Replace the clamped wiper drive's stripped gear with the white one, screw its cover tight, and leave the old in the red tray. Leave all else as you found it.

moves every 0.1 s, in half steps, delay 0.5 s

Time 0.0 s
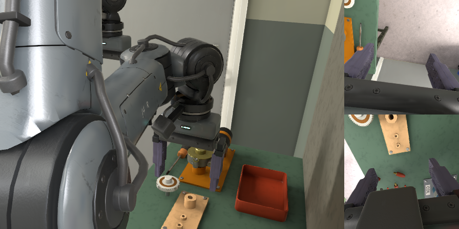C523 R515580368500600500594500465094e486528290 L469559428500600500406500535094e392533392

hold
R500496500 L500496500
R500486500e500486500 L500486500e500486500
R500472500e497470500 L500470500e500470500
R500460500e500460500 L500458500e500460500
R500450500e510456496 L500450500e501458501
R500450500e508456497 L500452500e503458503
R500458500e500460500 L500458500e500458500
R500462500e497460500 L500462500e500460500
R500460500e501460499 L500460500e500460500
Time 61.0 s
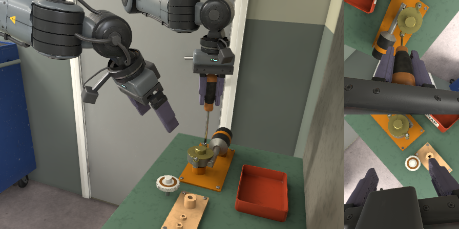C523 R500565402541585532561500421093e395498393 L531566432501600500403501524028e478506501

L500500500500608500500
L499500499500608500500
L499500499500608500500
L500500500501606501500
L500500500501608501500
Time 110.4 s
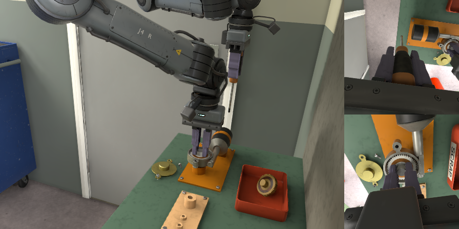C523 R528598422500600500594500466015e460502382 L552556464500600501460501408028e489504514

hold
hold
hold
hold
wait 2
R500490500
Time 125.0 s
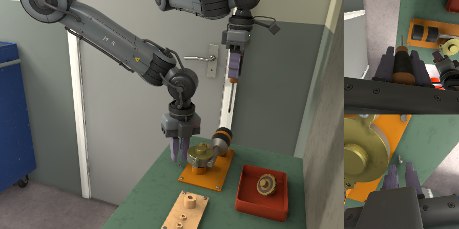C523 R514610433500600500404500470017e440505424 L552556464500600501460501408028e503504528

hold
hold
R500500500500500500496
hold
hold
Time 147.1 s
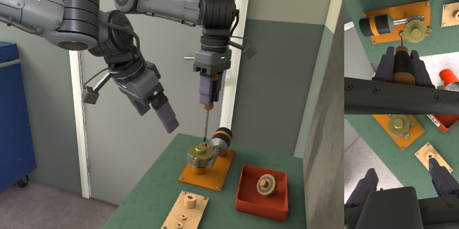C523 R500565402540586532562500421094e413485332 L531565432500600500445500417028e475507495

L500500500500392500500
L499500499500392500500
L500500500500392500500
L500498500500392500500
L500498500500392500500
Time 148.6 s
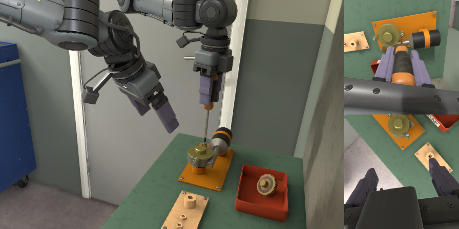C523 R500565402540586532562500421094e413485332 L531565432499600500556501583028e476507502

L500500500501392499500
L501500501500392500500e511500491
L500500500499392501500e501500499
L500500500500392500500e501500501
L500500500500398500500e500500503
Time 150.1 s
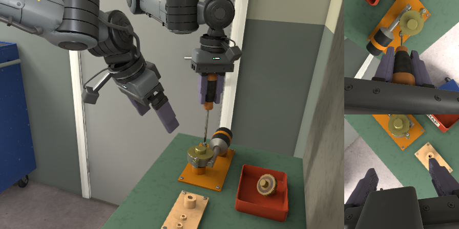C523 R500565402540586532562500421094e413485332 L531565432501600499402501480028e484506497

L500504500500588500500
L499504501499606499500
L499504501501610499500
L500504500501610499500
L500504500500610500500
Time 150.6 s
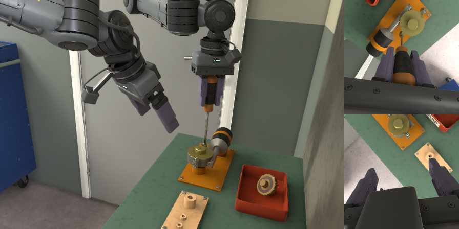C523 R501565402540586532562500421094e413485332 L531567432500600500401500487028e481506496

L499504501500610500500
L497504500500610497500
L499504501500610500500
L500504500500610500500
L499504499501610499500
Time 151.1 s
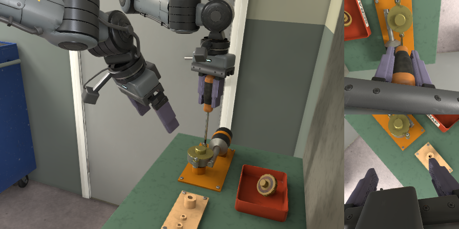C523 R501565402540586532562500421094e413485332 L531567432499600499428500569028e477507500

L499504501500612500500
L500504500500612500500
R500500500 L499504501500610500500
L500504500500610500500
L499504501500610500500
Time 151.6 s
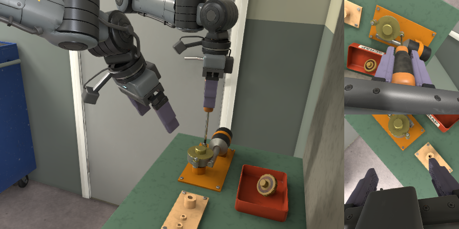C523 R501565402540586532562500421094e413485332 L531567432499600500533500594028e475507502

L499504501500610500500
L499504501500610500500
L500504500500610500500
L500504500500610500500
L500504500501610499500
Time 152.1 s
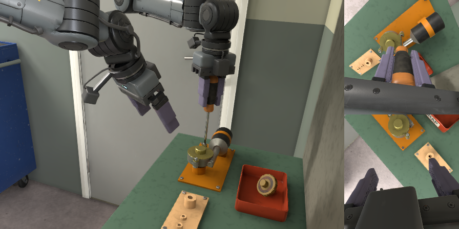C523 R501565402540586532562500421094e413485332 L531567432499600501596501528028e474507501

L499504501500612497500
L499504501500610500500
L500504500500610500500
L500504500500610500500
L500504500500610500500e514498500
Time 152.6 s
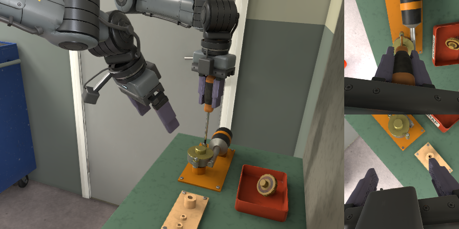C523 R501565402540586532562500421094e413485332 L532567432500600501572501431028e475507498

L500504500500610500500e507500510
L499504501499610499500e504500513
L500504500500610500500e504502507
L500504500500604500500
L500504500500564500500
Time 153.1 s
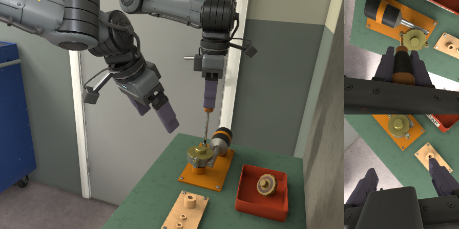C523 R501565402540586532562500421094e413485332 L532567432500600500477500403028e480506493

L500504500499522499500
Le502502518
hold
hold
L500494500
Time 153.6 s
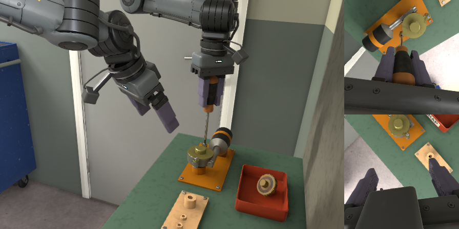C523 R501565402540586532562500421094e413485332 L532567432500600500403500475028e481506492

L500488500499492499500
L501490501500454500500
L501496501500412500500
L500498500500396500500
L500500500500392500500
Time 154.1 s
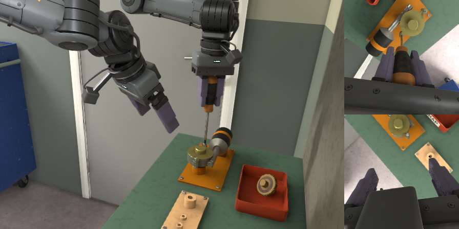C523 R501565402540586532562500421094e413485332 L531567432500600500402500479028e480506493

L500500500500392500500
L499500501501392499500
L500498500501392499500
L500500500500392500500
L500500500499392499500
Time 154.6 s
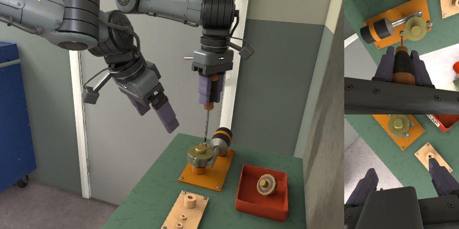C523 R500565402540586532562500421094e413485332 L532565432501600500436500423028e476507496

L499500501499392499500
L499500501500394500500
L500500500500394500500
L501498499500392500500
L500498500500392500500
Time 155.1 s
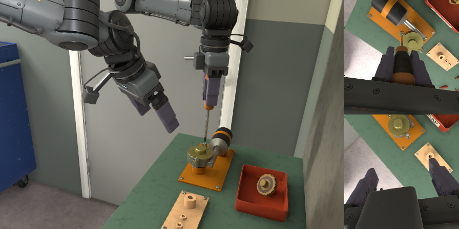C523 R501565402540586532562500421094e413485332 L531565432500600501525501403028e474507499

L500500500500392500500
L500500500500392500500
L500500500500392500500
L500500500500392500500
L500500500500392500500
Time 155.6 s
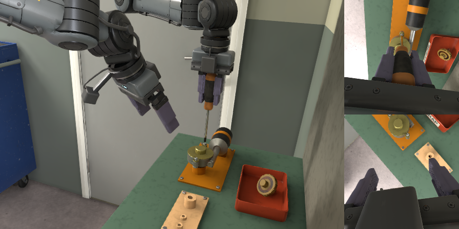C523 R501565402540586532562500421094e413485332 L531565432500600501598500483028e474507502

L500500500500392500500e518500490
L500500500500392500500
L501498499500392500500
L500498500501392501500
L500500500500392500500
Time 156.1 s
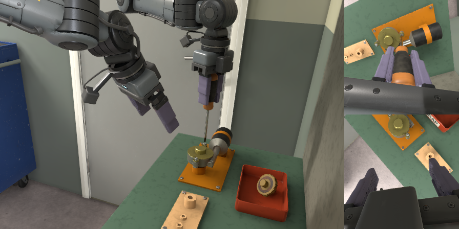C523 R500565402540586532562500421094e413485332 L531565433499600500564500577028e476507502

L501500499500392500500
L500500500500392500500
L500498500500392500500e507500496
L501500501500392500500e501500501
L501500501500392500500e500500503
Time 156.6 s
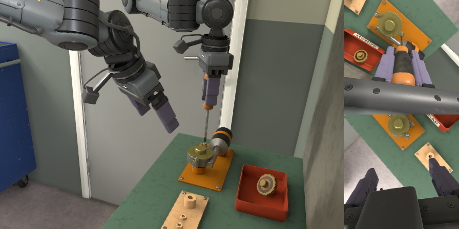C523 R501565402540586532562500421094e413485332 L531565432499600499466500594028e481506499

L501500499500400500500e501500501
L500500500500438500500
hold
hold
L500500500500500500500
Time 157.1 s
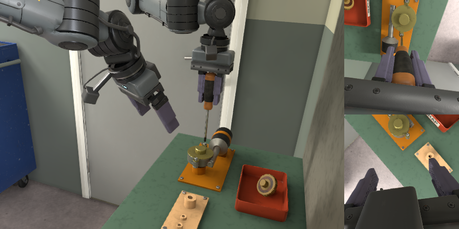C523 R500565402540586532562500421094e413485332 L531565433500600499402501518028e483506497

hold
L500508500
L500516500500508500500
L497512500500546500500
L499504501501588499500
L499504501500606500500
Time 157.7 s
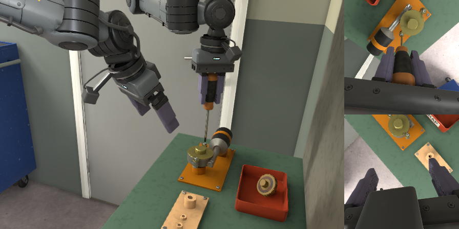C523 R501565402540586532562500421094e413485332 L531565432501600499402501480028e483506497

L500504500501610499500
L500504500501610499500
L499504501500610500500
L499504501500610500500
L497504500501610499500
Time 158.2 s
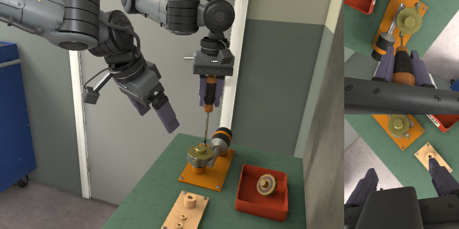C523 R500565402540586532562500421094e413485332 L531567432500600499403501524028e478507498

L500504500500610500500
L500504500500610500500
L497504500499610499500
L499504501499612499500
L499504499500612500500
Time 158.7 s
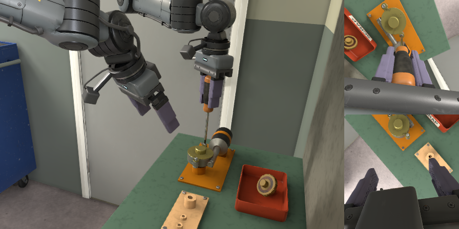C523 R501565402540586532562500421094e413485332 L531567432499600499472500596028e475507502

L500504500500610500500
L499504499500610500500
L500504500500610500500
L499504501500610500500
L499504501500610500500
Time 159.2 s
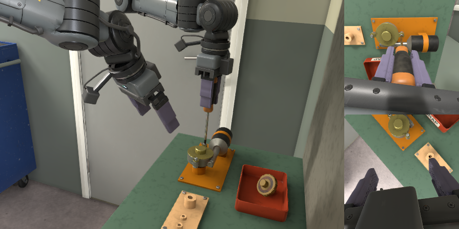C523 R501565402540586532562500421094e413485332 L531567433499600500561500579028e474507502

L499504501500610500500
L500504500500610500500
L499504499500610500500
L497504500500610500500
L497504500500612500500
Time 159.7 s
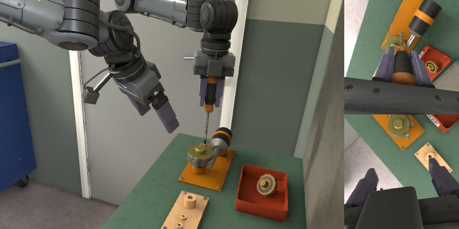C523 R501565402540586532562500421094e413485332 L532567433500600501599501487028e474507500

L499504501500610500500
L499504501500610500500
L499504501500610500500e516500501
L499504501501610499500e506500511
L499504501500610500500e506500508
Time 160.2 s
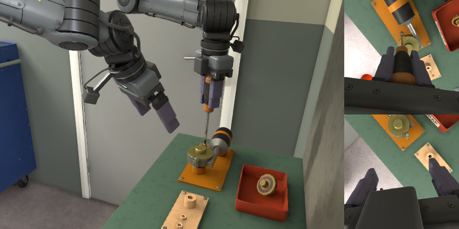C523 R501565402540586532562500421094e413485332 L532567432500600501528500404028e478507496

L500504500500610500500e506500500
L500504500500604500500e507500501
L499504501500564500500
L499504501500522500500
hold
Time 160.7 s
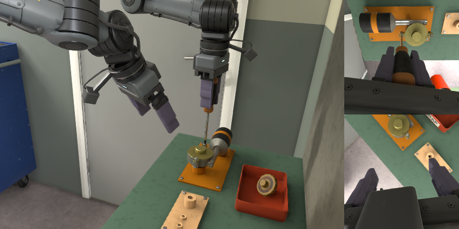C523 R500565402540586532562500421094e413485332 L531567432501600500431501427028e480506494

L500504500500502500500
hold
L499502501
L499496501
L500488500500494500500
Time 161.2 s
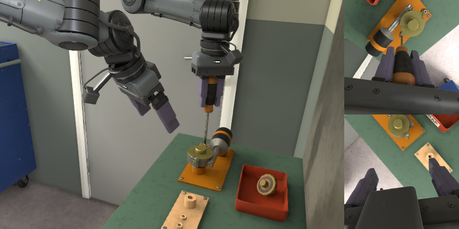C523 R501565402540586532562500421094e413485332 L531567432501600500402500479028e481506494

L500488500500456500500
L500496500500418500500
L500500503500402500500
L501500501501398499500
L500498500501398499500
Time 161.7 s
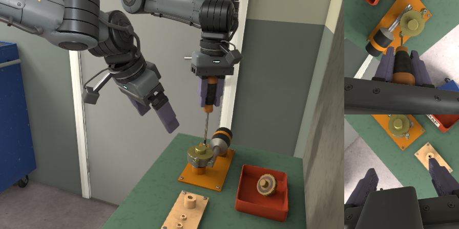C523 R501565402540586532562500421094e413485332 L531567432501600499402501479028e481506494

L500500500500400500500
L500500500499400499500
L500498500499400499500
L499500501500400500500
L500500500500398500500
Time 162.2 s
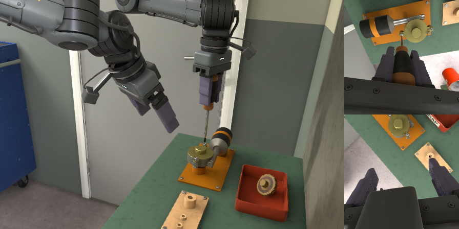C523 R500565402540586532562500421094e413485332 L531566432501600500440501420028e476506496

L500500500500398500500
L500500500500400500500
L500500500500400500500
L500498500500398500500
L500498500500398500500
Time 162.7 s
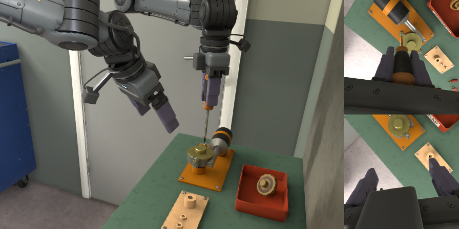C523 R500565402540586532562500421094e413485332 L531566432500600501542500409028e474507500

L500500500500400500500
L500500500500400500500
L500500500500398500500
L500500500500398500500
L500500500501400501500
